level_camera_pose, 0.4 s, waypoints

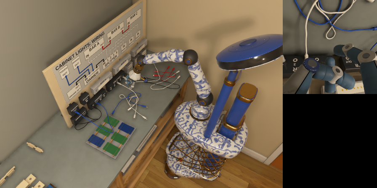R -90 1224 1148, -36 93 -4, -74 -31 -60, 24, tips 0 28 103, 13 8 146, -13 8 146. Base. Camera 1360, 0 76 65, 100 0 0
R478806537464593496426469440024t500500500i500500500m500500500 B500500500

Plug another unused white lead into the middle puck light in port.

R480806532462592487407463503024
